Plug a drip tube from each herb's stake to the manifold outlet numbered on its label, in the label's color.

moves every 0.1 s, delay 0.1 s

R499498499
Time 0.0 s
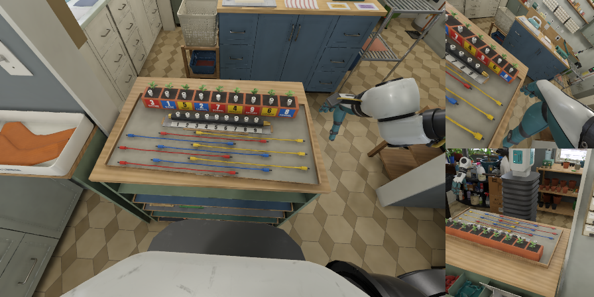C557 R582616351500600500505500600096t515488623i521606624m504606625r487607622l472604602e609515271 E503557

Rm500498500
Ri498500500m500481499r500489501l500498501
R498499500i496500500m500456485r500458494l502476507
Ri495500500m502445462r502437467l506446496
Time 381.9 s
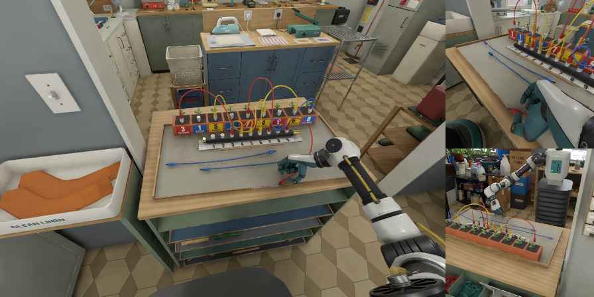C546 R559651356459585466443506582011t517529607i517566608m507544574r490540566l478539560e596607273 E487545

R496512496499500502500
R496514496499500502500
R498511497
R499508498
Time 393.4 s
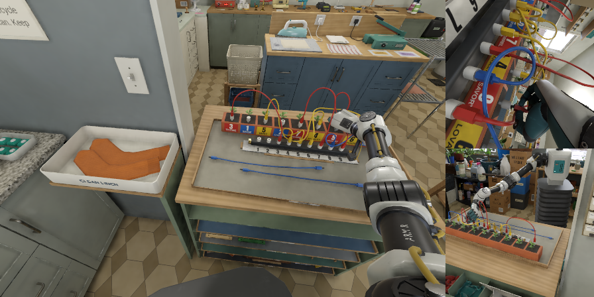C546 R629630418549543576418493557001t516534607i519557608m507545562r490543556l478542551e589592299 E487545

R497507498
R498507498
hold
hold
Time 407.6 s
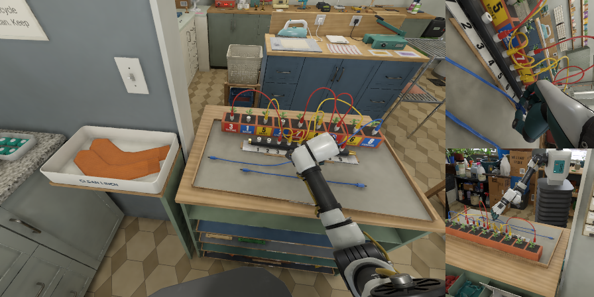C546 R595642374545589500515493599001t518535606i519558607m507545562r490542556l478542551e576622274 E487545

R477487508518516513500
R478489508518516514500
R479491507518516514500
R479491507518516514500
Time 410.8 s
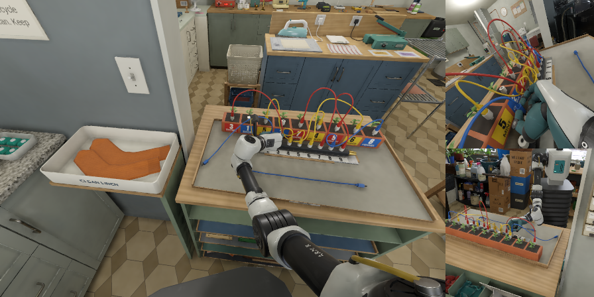C546 R552640409514547587599499484002t518535606i518558607m507545562r490543556l478542551e530619293 E487545

R499498499
hold
hold
hold
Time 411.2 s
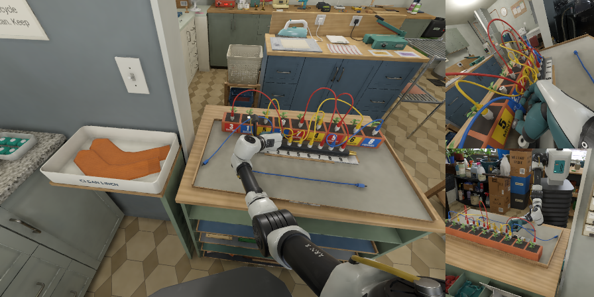C546 R552640409514547587599499484002t518535606i518558607m507545562r490543556l478542551e530619293 E487545

hold
hold
hold
hold
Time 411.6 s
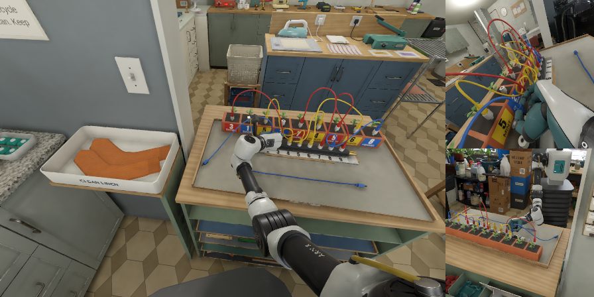C546 R552640409514547587599499484002t518535606i518558607m507545562r490543556l478542551e530619293 E487545

R499500499500500499500
R499502499
R499502499
R500502499
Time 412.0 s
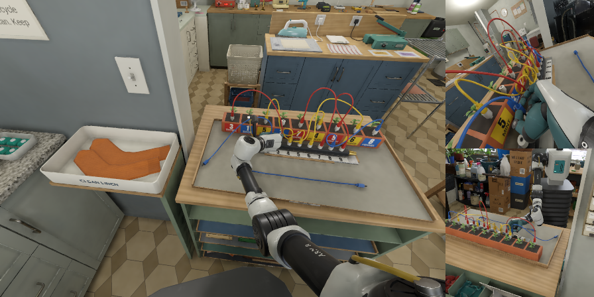C546 R552641409515547587599498484002t518535606i518558607m507545562r490543556l478542551e530619293 E487545

R500502498
R499501498
R499502497
R499503497
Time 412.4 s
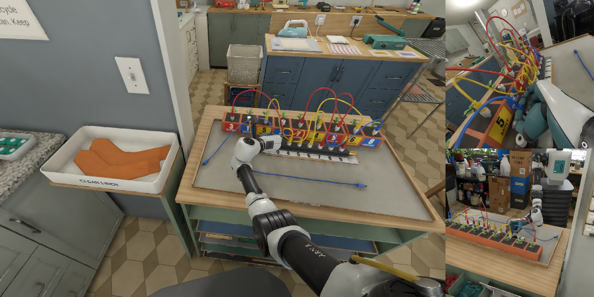C546 R552643409515547587599498484002t518535606i518558607m507545562r490543556l478542551e531619293 E487545

R499503497t501510495
Rt501513494i502489494
Rt501515492i503487492
Rt501517490i503485490
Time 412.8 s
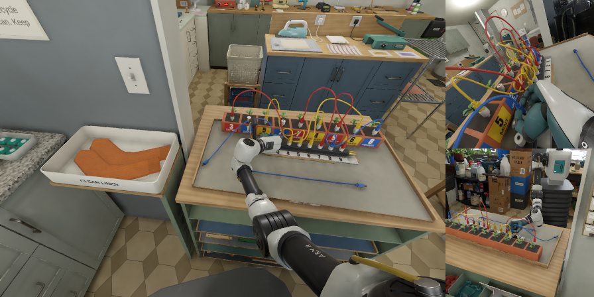C546 R552643409515547587599498484001t519535606i518558607m507545562r490543556l478542551e531619293 E487545

Rt502519489i504483489
Rt502520487i504481487
hold
hold
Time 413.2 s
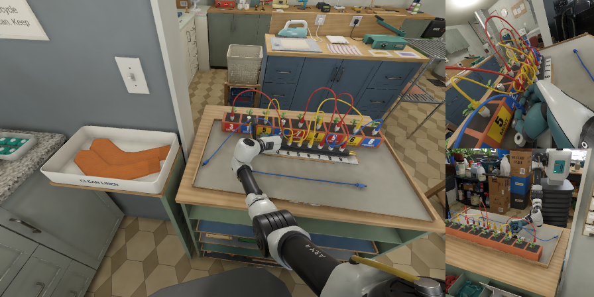C546 R552643409515547587599498484001t519535605i519558607m507545562r490543556l478542551e531619293 E487545

hold
hold
hold
hold
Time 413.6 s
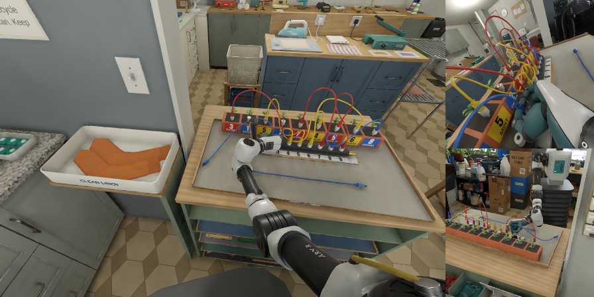C546 R552644409515547587599498484001t519536605i519558607m507545562r490543556l478542551e531619293 E487545

hold
hold
R499503498
R499506497
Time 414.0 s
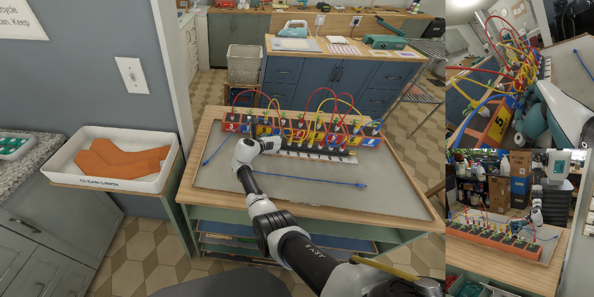C546 R552644409515547587599498484001t519536605i519558607m507545562r490543556l478542551e531619293 E487545

R498508497
R498509497
hold
R499507498
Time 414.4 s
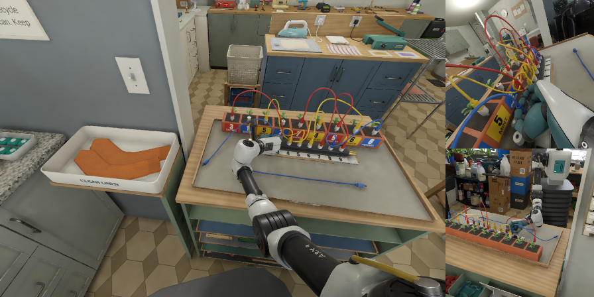C546 R552644409515546587599497484001t520536605i519558607m507545562r490543556l478542551e531619294 E487545

hold
hold
R499504498t499510494i501489494
R499501498t499500500i500499500
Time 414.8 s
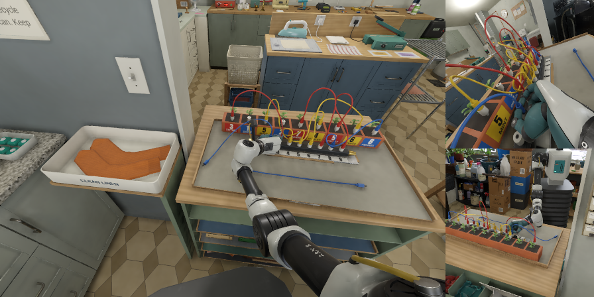C546 R552644409515546587599497484001t520536605i519558607m507545562r490543556l478542551e531619294 E487545

R498499498t500498500i500502500
R498498498t501496501i501504500
R499494498
R500490498t500498500
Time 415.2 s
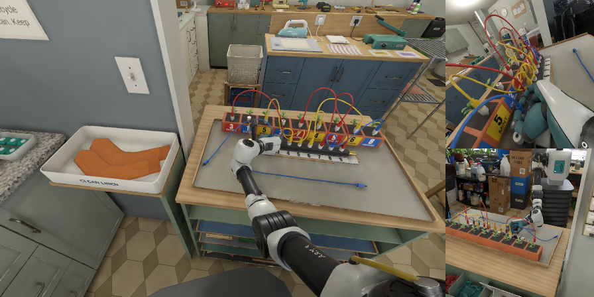C546 R552644408515547587599498484005t520532606i519560607m507545562r490543556l478542551e530619293 E487545

R501489498t500500499i500501500m500499502r500499501l500499501
R500490498t498500500i499501500m500499506r500500503l500500503
R500493499m500498507r500499504l500499504
R499496499m500499507r500499503
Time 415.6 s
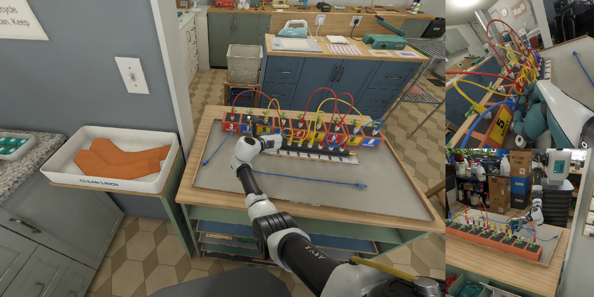C546 R552641408515547587599498484007t519531606i519562607m507544566r490542558l478542553e530620292 E487545

Rm499500505r500497504l501497504
Rt499500500m499501504r500498504l501498503
Rt499505500i500496500m500501503r500499505l501499504
hold
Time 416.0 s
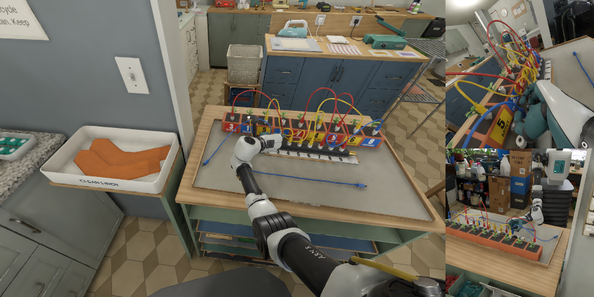C546 R552640408515547587599498484007t518531606i518563607m506543573r490540563l478539557e530620292 E487545

Ri500495500m500500501
Ri500495500
Ri500495500
Rt500502500i501495500
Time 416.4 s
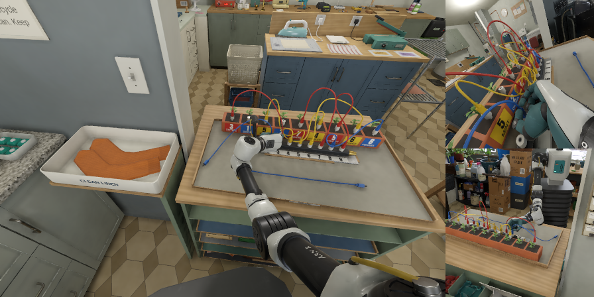C546 R552640408515547587599498484000t518536606i519557608m506544574r490540566l479539559e530620292 E487545

Rt500498500i500499500
Rt501504497i501495497m500500499r500500499l500500499
Rt501510493i502491493m500500497r500500497l500500497
Rt501508495i502493495l501500497
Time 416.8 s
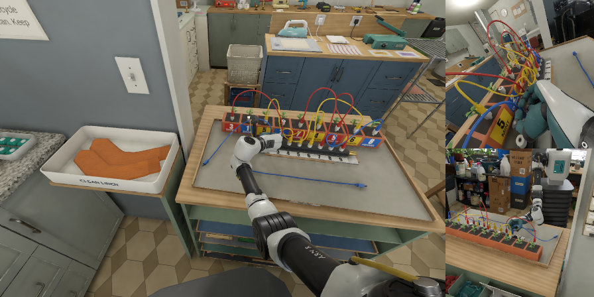C546 R552640408515547587599498484000t518535606i519555608m506543574r490540565l478539559e530620292 E487545

R500499499t500507497i501493497m500500497r500500497
R500502498m500500497r500500497l501501498
R501506497m500500497l501501498
R501511497t500509496i501491495m500500497r500500497l500500498
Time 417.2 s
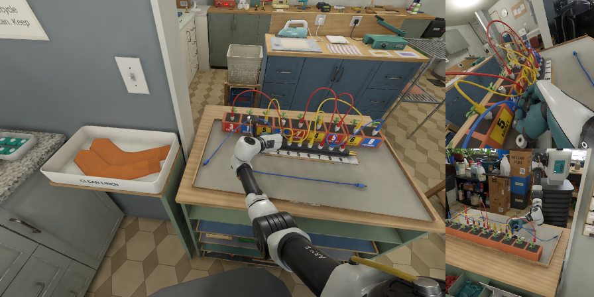C546 R552641408515546587599498484000t518536606i519555608m506544570r490540561l479540556e531620292 E487545

R501514498t500511495i502490494m500500497r500501497l500500498
R500517499499500500500t500512494i502489493m500500497l500500498
R499520498t500514493i503488493m500500497r500501498l500501498
R498519498t499515492i503486492m500500497r500501498l500501498
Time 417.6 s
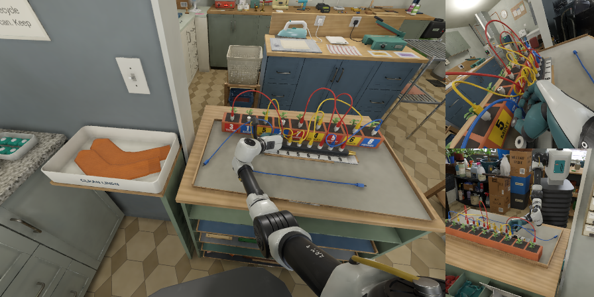C546 R553642409515545588599498484000t521536606i520554607m506544566r490541558l479540553e531619294 E487545

R498518497i502486492m500501498
R498513497r500501499l500501499
R498508497t499515491m500501499r499501499
R498504498
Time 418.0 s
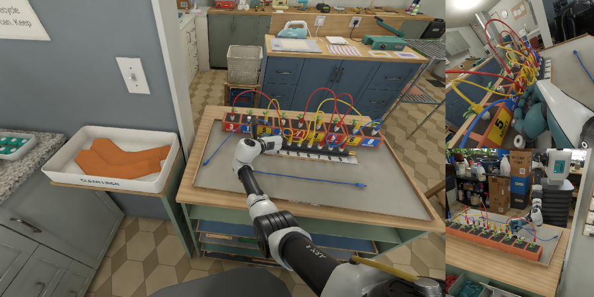C546 R553642409515545588599497484000t521536606i520554607m506545563r490542557l478541551e532619294 E487545

R498501498
hold
R498501498
hold
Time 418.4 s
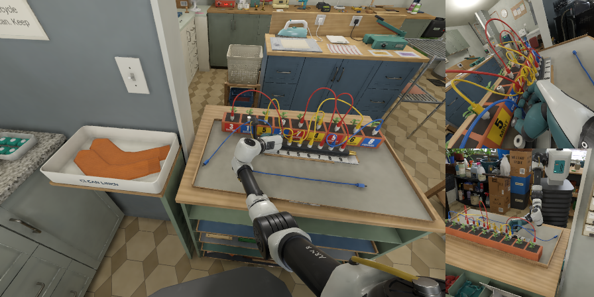C546 R553642408515546587599497484000t521536606i520554607m506545563r490542556l478542551e531620292 E487545

R498501498
Rr500501500
R498499498t498510494i501492494m500499503r500500501l500499501
R498497498t498501498i500503498m500499506r500499506l501498505
Rt498494501i499510500m500499510
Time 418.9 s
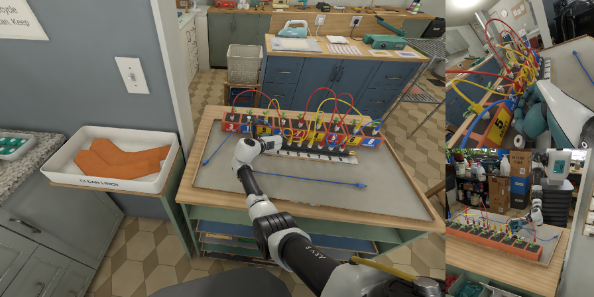C546 R553642408515546587599497484000t520536606i519554607m506545563r490542556l478541551e531620292 E487545

R499497497t498492501i499511501r500499508l501499506
R499496492t498491501m500500505
R497496486m500500502r500499503l500499502
R496493479500497499500t500499500l500500501
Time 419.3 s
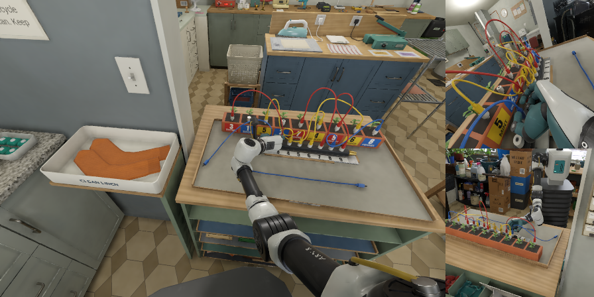C546 R553642406515547587599498484010t518529607i518565608m506543573r490541565l479539558e531621291 E487545

R494492473499493498500t500501500l500500501
R490491471498486496500i499499500
R486491473497479493500t500501500i500499500
R480493480496475492500
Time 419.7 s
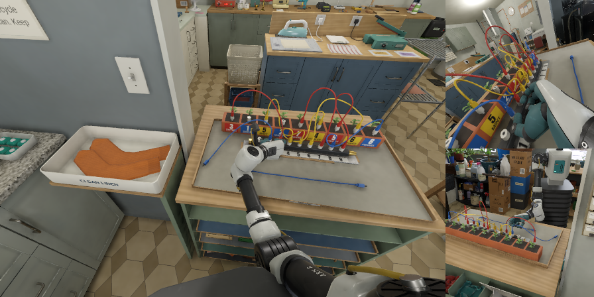C546 R550640398509548587600496492012t517528606i518566608m506543574r490540566l478539559e532628277 E487545

R475495487496474492500
R474495492496474491500
R475496495496474491500
R475497497496475492500
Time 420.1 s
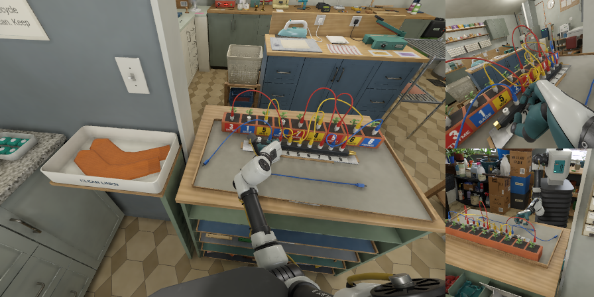C546 R539637390480555581593483534011t517529607i518565608m506543574r490540566l478539559e534633265 E487545

R476498497496475492500
R477498497496474492500
R478498498495474492500
R477498498495475492500
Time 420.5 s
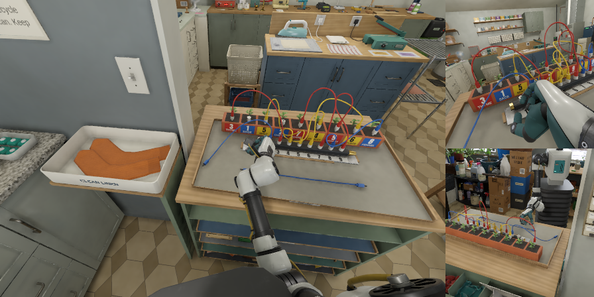C546 R529637388461562568574477563010t517529607i518565608m506543574r490540566l478539559e535634263 E487545

R477499498496475491500
R477499498496474492500
R477500498495474492500
R477500498495474492500
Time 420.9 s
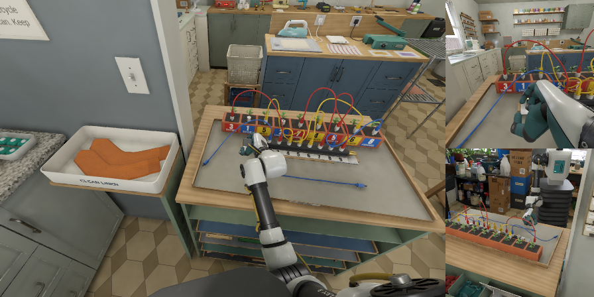C546 R518638387446572543538475589010t517529607i518565608m506543574r490540566l478539559e539633267 E487545

R477501498495474492500
R477501498496474492500
R477502498496474492500
R476502498495474492500
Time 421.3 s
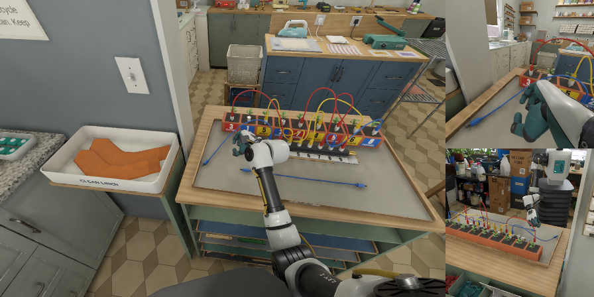C546 R508639385443581516498479598010t517529607i518565608m506543574r490540566l478539559e541629277 E487545

R475502498495475491500
R474503497496475492500
R474504497496475492500
R473504497496474492500
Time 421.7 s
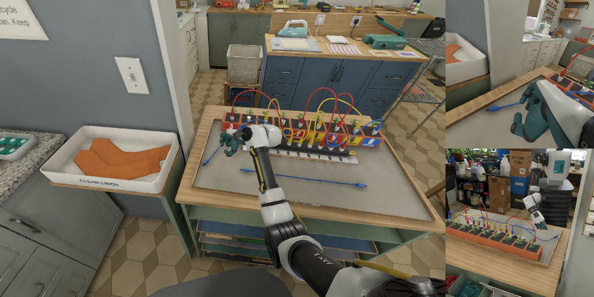C546 R499641384451587493463487592010t517529607i518565608m506543574r490540566l478539559e537622290 E487545

R471505497496475492500
R471509497496476492500
R472512497496478493500
R482515497498485495500
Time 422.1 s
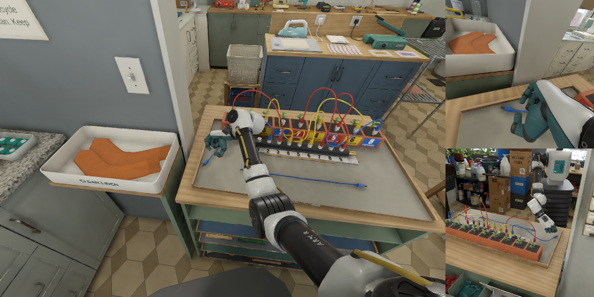C546 R487644382468590471431499572010t517529607i518565608m506543574r490540566l478539559e527610303 E487545

R492517497499492497500
R498511498
hold
hold
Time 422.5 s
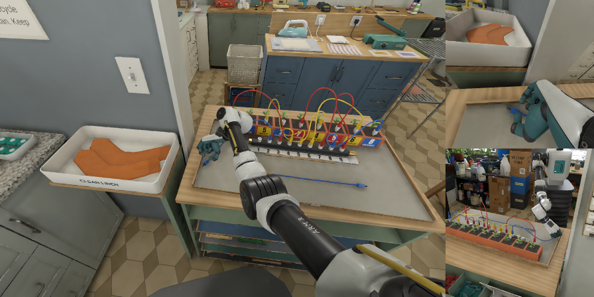C546 R482651380481591463418506556010t517529607i518565608m506543574r490540566l478539559e522602308 E487545

hold
R498506496499500501500
R497513494498500502500
R499514495498500502500
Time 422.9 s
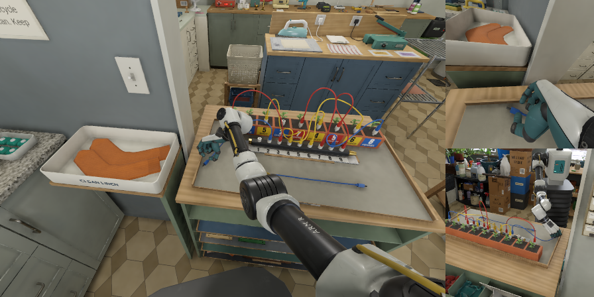C546 R481653380480591462418505556010t517529607i518565608m506543574r490540566l478539559e522602308 E487545

R500511497
R500509498
R500511497499500499500
Ri498502501
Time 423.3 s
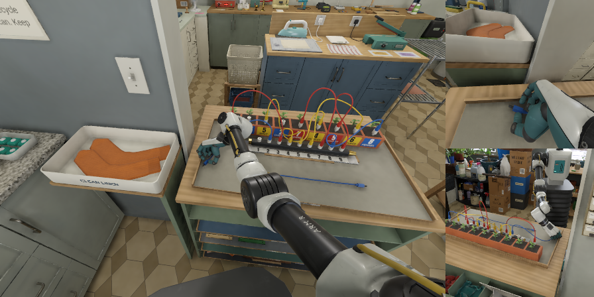C546 R481656380478590462417504556010t517529607i519563607m506543574r490540566l478539559e523601309 E487545

Ri498504502
hold
hold
R501505496i497505503
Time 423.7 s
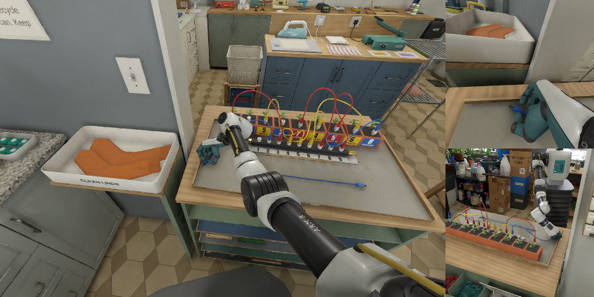C546 R480657381477590463417502556009t517529606i519562606m506543574r490540566l478539559e523601310 E487545

R501501496
R501501497i497505503
hold
Ri498504502
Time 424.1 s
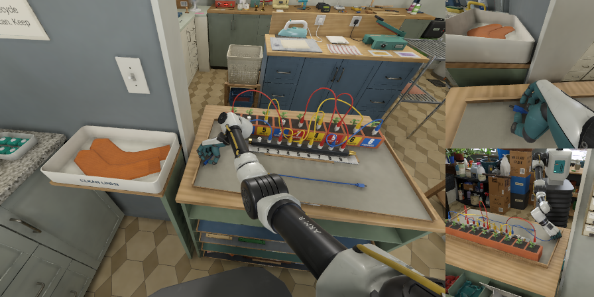C546 R481656380478590462417503556010t517529606i518565608m506543574r490540566l478539559e523602309 E487545

R500502498
hold
Rt500505500i500496501
Ri500495500
Ri501494500
Ri501494499
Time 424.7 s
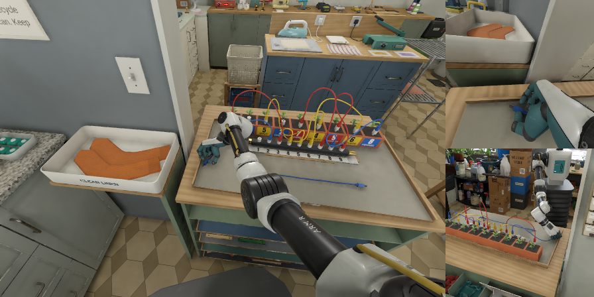C546 R481656380478590462417504556008t517531607i517564609m506543574r490540566l478539559e523601309 E487545

Rt500501500i501494499
Rt500501500i500494499
Rt500502500i500494500
Rt500503500
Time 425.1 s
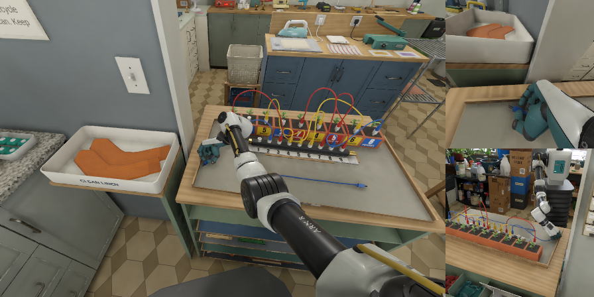C546 R481656380478590461417504556002t517534607i518559608m506543574r490540566l478539559e523601309 E487545

Ri500501500
Rt500500499i500498499
Rt501502498i501496498m500500498r500500498l501500498
Rm500500497r500500497
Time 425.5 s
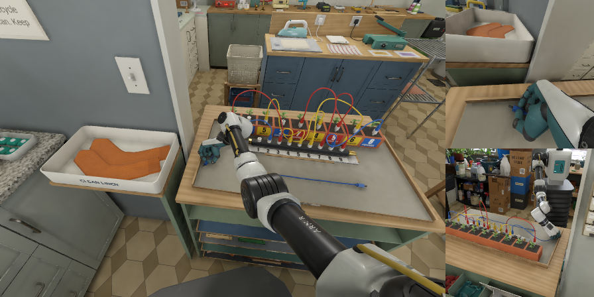C546 R481656380478590461417504556000t517536607i519556608m506543574r490540566l478539559e523601309 E487545

R499500497m500500497l501500497
R499497497t500503498m500500497r500501497
R499494498i500498500m500500497l500501498
R500497498t500504498i500497499r500501498
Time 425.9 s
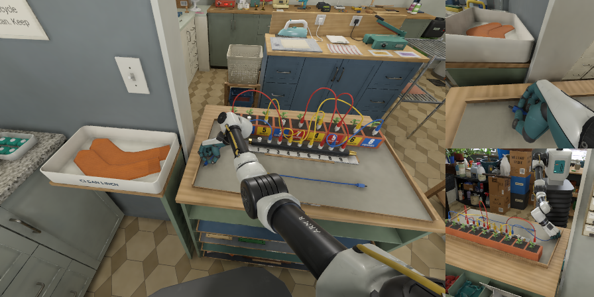C546 R481656379478589461417505556000t518534606i519554607m506543571r490540563l479539557e523602308 E487545

R500501498t500503499i500497499m500501498r500501498l500501498
R500504498t500503502i500499502m500500506r500499505l500499504
R499504499i500500502
R500504498t500503502
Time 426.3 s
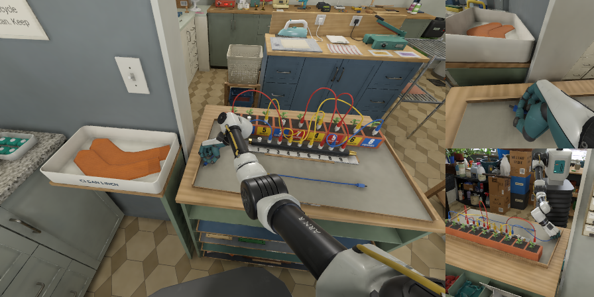C546 R481656379479589461417505556000t518538604i519551606m507544568r490541560l478540555e523602308 E487545

hold
Rt499503501
Rt499499500
Rt499500500i500499500
R500506498t499498500i499502500
R500506497t499494501i498508501
